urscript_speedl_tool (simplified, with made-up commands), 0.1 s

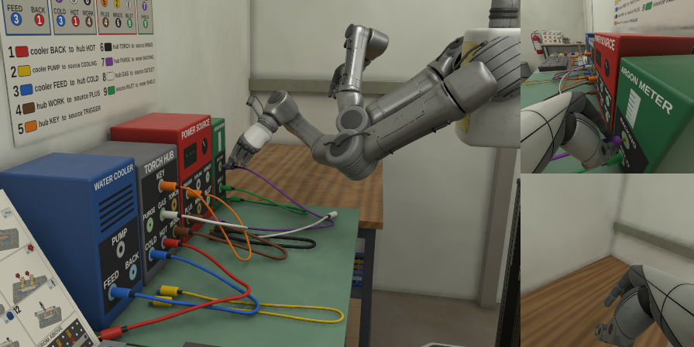R 264 215 1842, -41 91 -12, -21 3 98, 18, tips 15 27 134, 16 75 136, 7 47 80, -11 43 71. L -87 373 1442, -56 82 15, 22 -2 98, 1, tips 16 -38 133, 17 -61 135, 7 -49 68, -11 -47 60. Base. Camera 507, 0 27 96, 100 0 0

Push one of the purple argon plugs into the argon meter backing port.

right: speedl(in_tool([0.000, 0.000, 0.000, 0.00, 0.00, 0.00]), a=5)
right: rq_move(212)
right: set_thumb([0.000, 0.000, 0.000])
right: set_index([0.000, 0.000, 0.000])
right: set_middle([0.000, 0.000, 0.000])
right: set_ring([0.000, 0.000, 0.000])
left: speedl(in_tool([0.015, 0.005, 0.010, 0.00, 0.00, 0.00]), a=5)
left: rq_move(255)
left: set_thumb([0.000, -0.012, -0.006])
left: set_index([0.001, 0.011, -0.006])
left: set_middle([0.000, 0.000, 0.000])
left: set_ring([0.000, 0.000, 0.000])
set_base([0.000, 0.000, 0.00])
